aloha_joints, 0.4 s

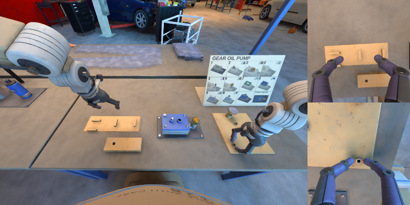R joints 116 65 -130 128 -69 -4 -31, 284 -386 25, 0 0 -100, -100 -1 0, 21, tips 0 -19 146, 0 18 147. L joints 129 27 -121 122 -62 2 -90, 410 215 143, 31 0 -95, -2 -100 -1, 72, tips 0 45 146, 0 -44 147. Torso joints 430. Base. Head 0 48. Camera 106 -1 517, 67 0 -75, 0 -100 0
[2.248, 0.480, -2.116, 2.136, -1.090, 0.039, -1.576, 0.57, 0.000, 0.045, 0.146, 0.000, -0.044, 0.147, 2.025, 1.127, -2.274, 2.237, -1.208, -0.067, -0.547, 0.17, 0.000, -0.019, 0.146, 0.000, 0.018, 0.147, 0.430, 0.000, 0.000, 0.000, 0.002, 0.839]

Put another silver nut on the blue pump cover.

[2.248, 0.479, -2.116, 2.136, -1.090, 0.039, -1.576, 0.57, 0.000, 0.044, 0.146, 0.000, -0.044, 0.147, 2.016, 1.124, -2.276, 2.229, -1.201, -0.067, -0.554, 0.11, 0.000, -0.013, 0.146, 0.000, 0.012, 0.147, 0.430, 0.000, 0.000, 0.000, 0.003, 0.838]
